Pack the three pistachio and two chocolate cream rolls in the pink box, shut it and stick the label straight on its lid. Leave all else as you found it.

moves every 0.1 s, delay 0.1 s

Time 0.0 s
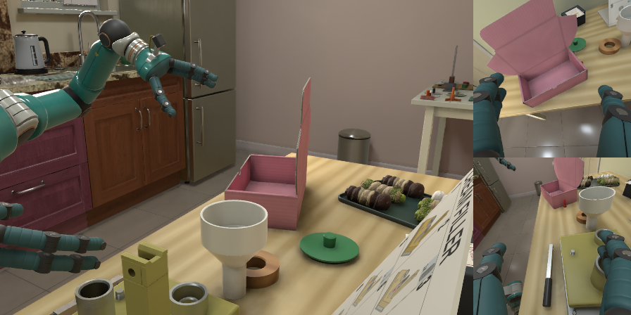C516 R441551366545536582584514448126t500425646i512574647m488574647e366558270 L472530490577556469444536425126t500575645i512426647m488426647e384544548

hold
R500498500 L500498500
R500493500e500494500 L499493500e505500499
R500487500e499487501 L499487500e508497499
R500481500500500499500e499482501 L500481500500500499500e507490499
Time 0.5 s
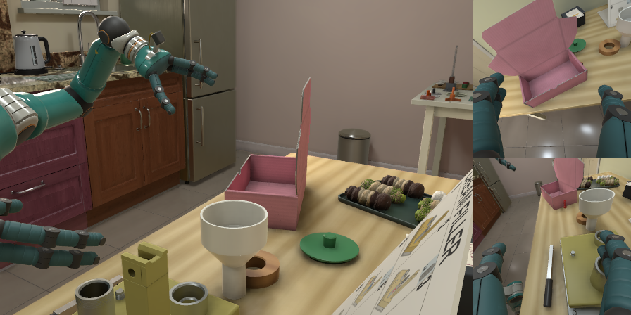C516 R441549366545536582584514448126t500425646i512574647m488574647e366557270 L472528490577555469444536425126t500575645i512426647m488426647e385543548

R500477500e500479500 L500477500e508485499
R499475500e501479500 L499475500e509483499
R500478500e501480501 L500477500e506483499
R500479500e500481501 L500479501e503483499
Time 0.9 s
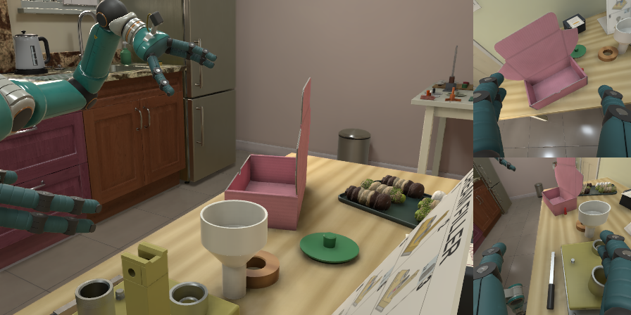C516 R441538366545536582584513448126t500425646i512574647m488574647e366548270 L472517490578555469444536425126t500575645i512426647m488426647e389538548

R500481500e499482502 L499481500e501484500
R499481500e498481502 L499480500e500482500
R499479500500500499500e498479502 L500479500500500499500e500481500
R500480500e498481502 L500480500e500482500
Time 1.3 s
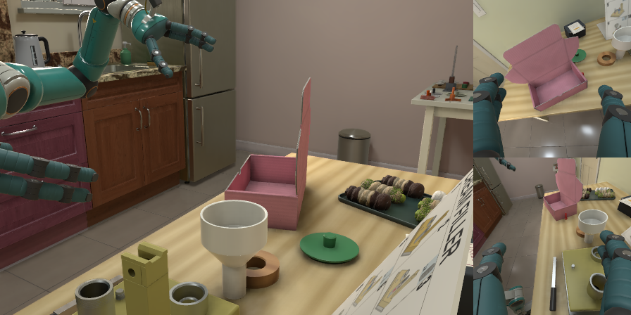C516 R441529366545536582584513448126t500425646i512574647m488574647e366539271 L472508490578555469445536425126t500575645i512426647m488426647e390530547

R500480500e498481502 L499480500e499481500
R500479500e498480502 L499479501e499480500
R499480500499500500500e498481503 L499480501e499480500
R500481500e496481504 L500481500e497479501
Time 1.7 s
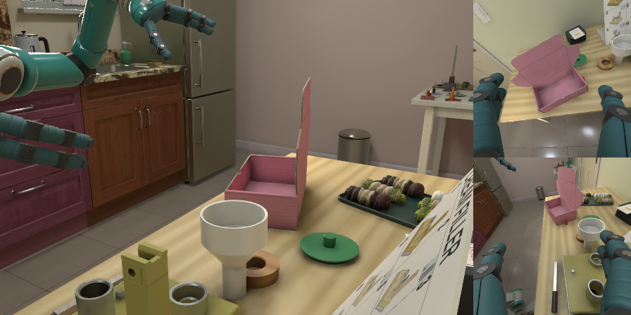C516 R440520367545536582585512448126t500425646i512574647m488574647e365531272 L471499491578554469445537425126t500575645i512426647m488426647e390521547

R500479500e495479504 L500479500e496476501
R500479499e495479505 L500479500e495474501
R500483499e494483506 L500483500e494475501
R501489500500500501500e493487507 L501488500500499501500e492478502
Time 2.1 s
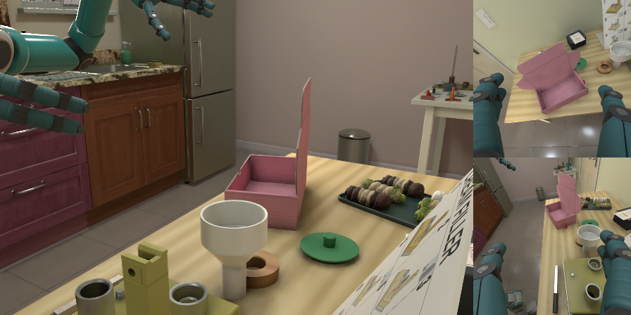C516 R440510366545536582585512448126t500425646i512574647m488574647e362520274 L471489491578554469445537425126t500575645i512426647m488426647e388508548

R502495500e495492507 L502495500e494483501
R502502500500501502500e498499504 L503502499500500502500e498493500
Re500502501 L503505500e502501499
R500500499500500500500
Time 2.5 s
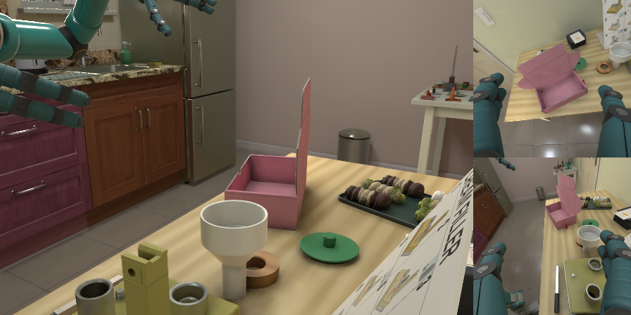C516 R441510367545537582584514448126t500425646i512574647m488574647e361518276 L472489490577556469444535425126t500575645i512426647m488426647e386503548

hold
hold
R501497496496500502500t500504500i500496500m500496500 Lt500496500i500504500m500504500
R504497491491500504500t500512500i500488500m500488500 Lt500488500i500512500m500512500
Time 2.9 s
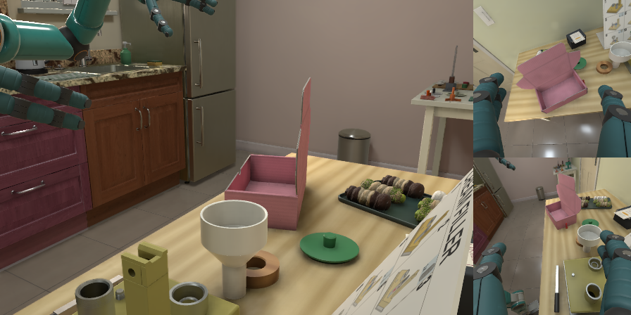C516 R441510366544537581584514448126t500425646i512574647m488574647e361519276 L472489490577556469444535425126t500575645i512426647m488426647e386504548

R506497487488500505500 Lt500488500i500512500m500512500
R507497484486500506500t500510499i500490499m500490499 Lt500490500i500511500m500511500
R506497483484499506500t500507499i500490499m500490499 Lt500493500i500511500m500511500
R506496483484500506500t500506500i500489500m500489500 L499499500t500494500i500511500m500511500
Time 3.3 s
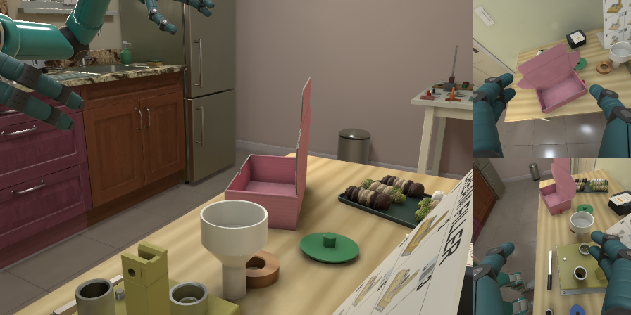C516 R444509360540556573583510446105t500438646i512560647m488560647e366509275 L472488490577556469444535425105t500562646i512440647m488440647e386504548

R507497484484500507500t500506500i500488500m500488500 Lt500494500i500511500m500511500
R507497484484500507500t500506500i500487500m500487500 Lt500494500i500511500m500511500
R507497484484500507500t500507500i500488500m500488500 Lt500493500i500511500m500511500
R507498484484500506500t500508500i500488500m500488500 L500499500t500492500i500511500m500511500
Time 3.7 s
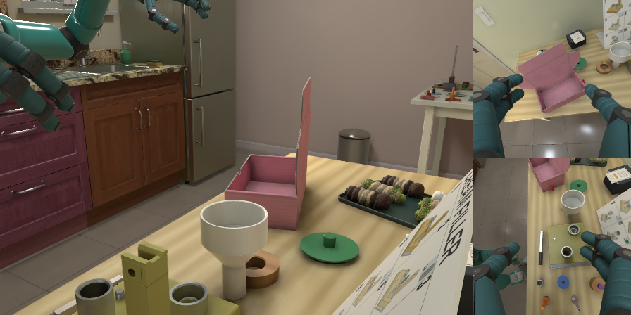C516 R446509352533576557583506444083t500446645i512546646m488546646e374499277 L472488490577556469444536425084t500554646i512453647m488453647e386504548

R506498485485500506500t500509500i500488500m500488500 Lt500491500i500512500m500512500
R506498486486500506500t500509500i500488500m500488500 Lt500491500i500512500m500512500
R505498489489500505500t500509500i500488500m500488500 Lt500491500i500505500m500505500
R503498492492500503500t500509500i500488500m500488500 Lt500492500i500505500m500505500
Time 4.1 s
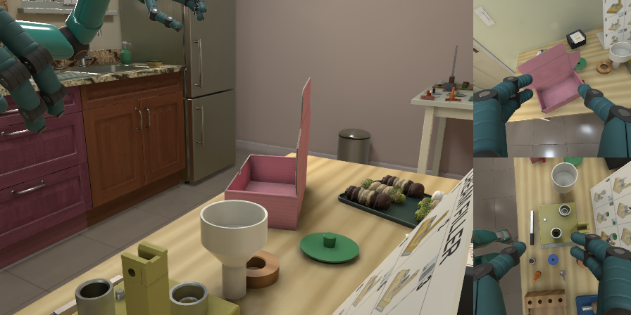C516 R449509345525589539583501444059t500456646i512532647m488532647e382492280 L472488490577556469444535425060t500544646i512467647m488467647e386504548

Rt500512500i500495500m500495500 Lt500489500
R500499499t500512500i500495500m500495500 Lt500497499i500504499m500504499
Rt500512500 Lt500488497i500511497m500511497
Rt500502500 Lt500498500i500501500m500501500
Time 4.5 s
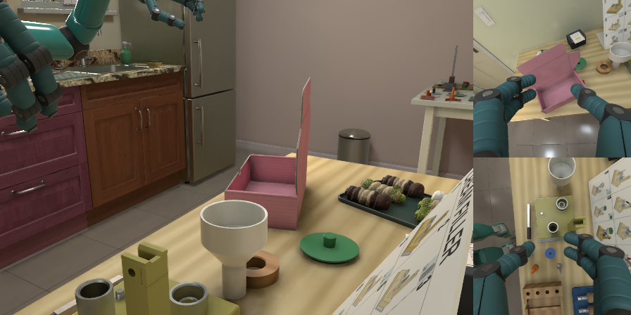C516 R449508344523591534583500444038t500469646i512524647m488524647e384490282 L472488490577556469444536425048t500535646i512470646m488470646e386504548

Rt500511497i500490497m500490497 Lt500489498i500506499m500506499
Rt500502500i500499500m500499500 Lt500501501i500495501m500495501
Rt500512497i500493498m500493498 B500501499
Rt500500501i500504501m500504501 B500503499
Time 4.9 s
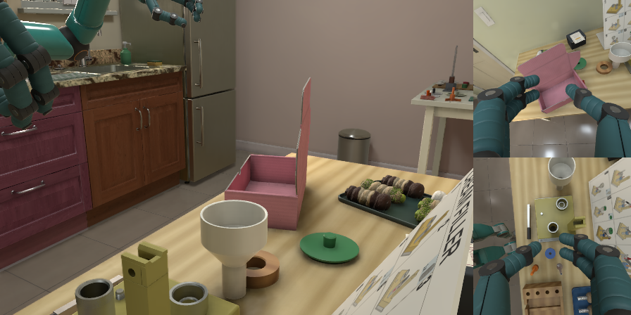C516 R449508344523591534583500444025t500476645i512518646m488518646e384490282 L472488490577556469444536425038t500528645i512474646m488474646e386504548

Rt500500501i500504501m500504501 B501505498
B502508496
B502510495
B502512494
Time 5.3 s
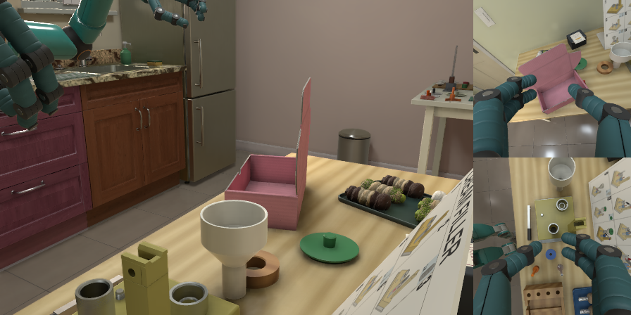C516 R450508345524591534582500443027t500477645i512521646m488521646e384490283 L474488492577556468444536426044t500531645i512470646m488470646e388504550

B502514494
B502516493
B503518491
B503520490
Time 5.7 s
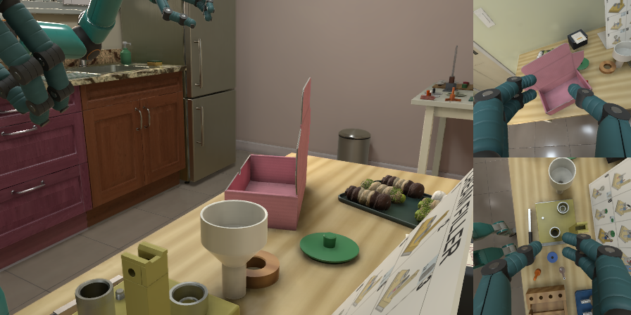C516 R451508349525591533581500441028t500477645i512522646m488522646e384490288 L478488495576556467442536427044t500531645i512470646m488470646e393504554

B504521490
B504523489
B504525488
B504527487
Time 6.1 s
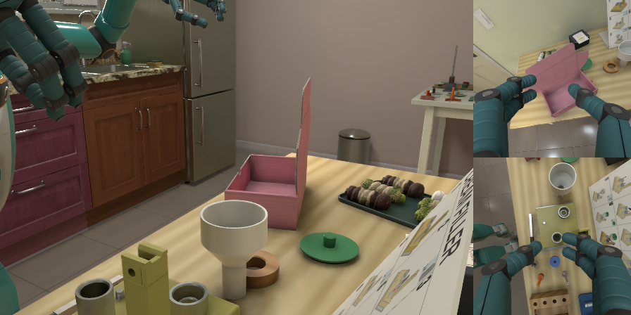C516 R453508356526591533579500438028t500477645i512522646m488522646e383490299 L485488500575556464439536429044t500531645i512470646m488470646e404504564

B505529486
B505530486
B505531485
B506532484
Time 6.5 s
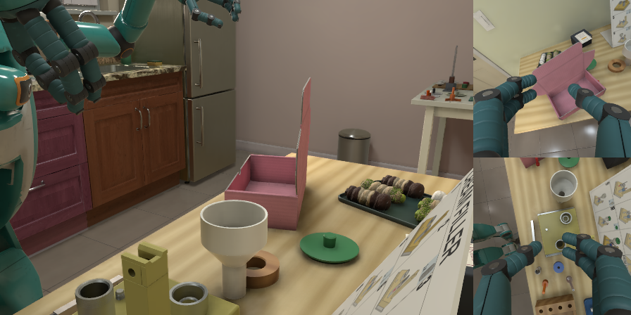C516 R455508363527591531576500435028t500477645i512522646m488522646e383490307 L493488506573556461437536431044t500531645i512470646m488470646e412504571

B506533484
B506535483
B506536483
B506537482
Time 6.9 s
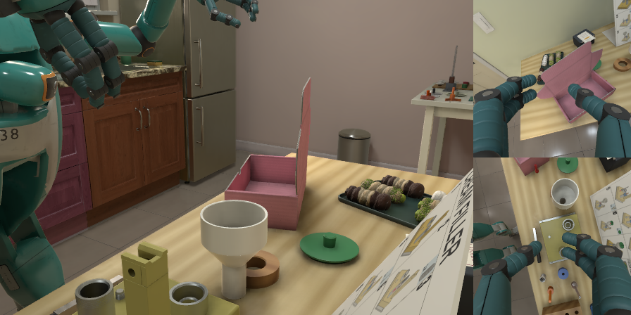C516 R458508372529591530573500431028t500477645i512522646m488522646e384490319 L504488513571556457433536435044t500531645i512470646m488470646e426504582

B507538482
B507538482
B507538482
B507539481
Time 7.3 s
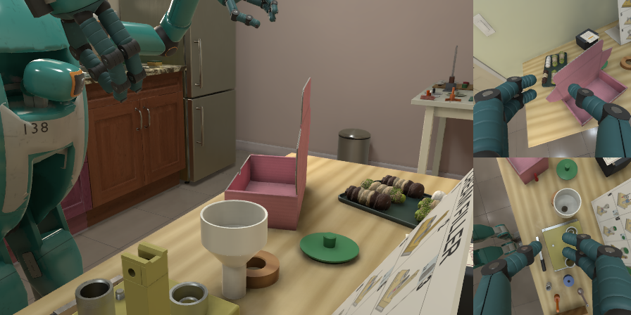C516 R462508381530591528569500427028t500477645i512522646m488522646e385490332 L516488519569556453430536439044t500531645i512470646m488470646e442504593

B507539481
B506539481
B506540481
B507540481
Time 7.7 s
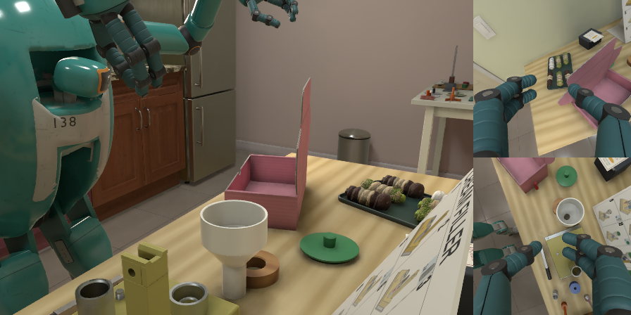C516 R467508391532591527564500424028t500477645i512522646m488522646e387490347 L529488526566556449426536443044t500531645i512470646m488470646e459504603

B507539481
B507539481
B507539481
B507538481
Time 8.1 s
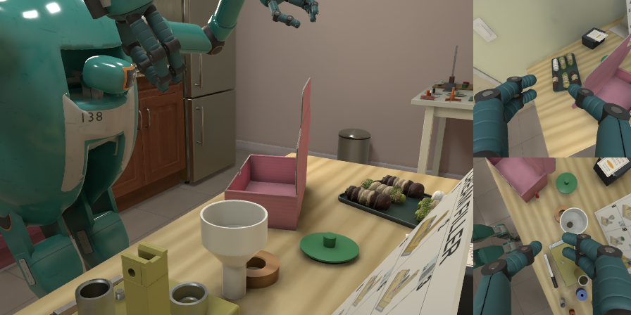C516 R473508400533591525560500420028t500477645i512522646m488522646e390490361 L542488531563556446423536447044t500531645i512470646m488470646e477504613

B506537482
B506537483
B506536483
B506535483
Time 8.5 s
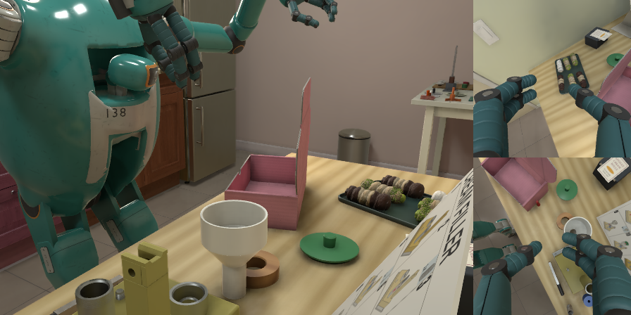C516 R478508409535591523555500417028t500477645i512522646m488522646e394490374 L555488536560556442420536452044t500531645i512470646m488470646e495504621

B506534483
B506532484
B506531485
B505530486
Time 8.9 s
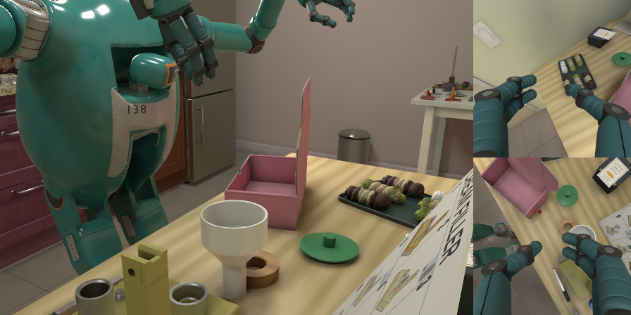C516 R484508416536591521551500414028t500477645i512522646m488522646e398490386 L566488539557556439418535456044t500531645i512470646m488470646e511504627

B504529487
B504527487
B504525488
B504523488
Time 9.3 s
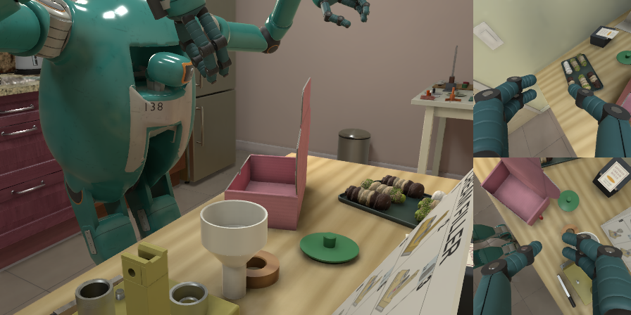C516 R488508423537591519547500412028t500477645i512522646m488522646e401490396 L576488542554556437416535459044t500531645i512470646m488470646e525504632

R500501499500500501500 B504522489
B504520491
B503518492
B502516492
